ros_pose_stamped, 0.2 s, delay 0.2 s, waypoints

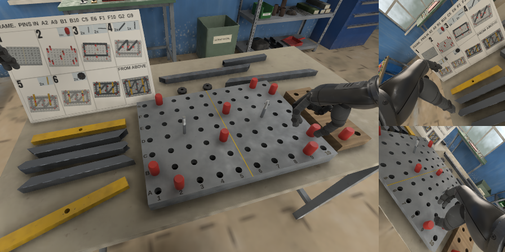R 428 -288 118, 1 1 -100, 77 63 1, 34, tips 15 22 124, 24 71 126, 7 71 125, -10 40 66, -22 40 60. L 458 388 233, 0 0 -100, -96 -29 0, 96, tips 15 12 123, 23 -106 124, 6 -106 125, -10 -41 66, -22 -39 60. Base. Head 0 41. Camera 140 0 440, 67 0 -74, 0 -100 0
right_pose: {position: {x: 0.4283, y: -0.2878, z: 0.1180}, orientation: {x: 0.428, y: 0.904, z: 0.005, w: 0.002}}
right_gripper: {position: 0.0336}
right_thumb: {thumb_x: 0.0146, thumb_y: 0.0225, thumb_z: 0.1240}
right_index: {index_x: 0.0238, index_y: 0.0708, index_z: 0.1257}
right_middle: {middle_x: 0.0065, middle_y: 0.0712, middle_z: 0.1253}
right_ring: {ring_x: -0.0098, ring_y: 0.0402, ring_z: 0.0660}
right_little: {little_x: -0.0217, little_y: 0.0395, little_z: 0.0596}
left_pose: {position: {x: 0.4579, y: 0.3882, z: 0.2325}, orientation: {x: 0.805, y: -0.594, z: -0.001, w: 0.001}}
left_gripper: {position: 0.0960}
left_thumb: {thumb_x: 0.0150, thumb_y: 0.0123, thumb_z: 0.1230}
left_index: {index_x: 0.0232, index_y: -0.1056, index_z: 0.1243}
left_middle: {middle_x: 0.0059, middle_y: -0.1062, middle_z: 0.1253}
left_ring: {ring_x: -0.0103, ring_y: -0.0405, ring_z: 0.0660}
left_little: {little_x: -0.0218, little_y: -0.0386, little_z: 0.0595}
base: {forward: 0.0000, left: 0.0000, turn_left: 0.000}
head: {pan: 0.000, tilt: 0.709}

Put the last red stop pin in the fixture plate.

right_pose: {position: {x: 0.4405, y: -0.3450, z: 0.1179}, orientation: {x: 0.455, y: 0.890, z: 0.002, w: 0.002}}
right_gripper: {position: 0.0337}
right_thumb: {thumb_x: 0.0148, thumb_y: 0.0223, thumb_z: 0.1240}
right_index: {index_x: 0.0238, index_y: 0.0704, index_z: 0.1256}
right_middle: {middle_x: 0.0065, middle_y: 0.0718, middle_z: 0.1253}
right_ring: {ring_x: -0.0098, ring_y: 0.0403, ring_z: 0.0657}
right_little: {little_x: -0.0216, little_y: 0.0395, little_z: 0.0597}
left_pose: {position: {x: 0.4580, y: 0.3884, z: 0.2324}, orientation: {x: 0.803, y: -0.596, z: 0.003, w: 0.003}}
left_thumb: {thumb_x: 0.0150, thumb_y: 0.0120, thumb_z: 0.1231}
left_index: {index_x: 0.0226, index_y: -0.1057, index_z: 0.1242}
left_middle: {middle_x: 0.0055, middle_y: -0.1062, middle_z: 0.1253}
left_ring: {ring_x: -0.0104, ring_y: -0.0406, ring_z: 0.0660}
left_little: {little_x: -0.0214, little_y: -0.0386, little_z: 0.0601}
base: {forward: -0.0001, left: 0.0002, turn_left: 0.000}
head: {pan: 0.002, tilt: 0.709}
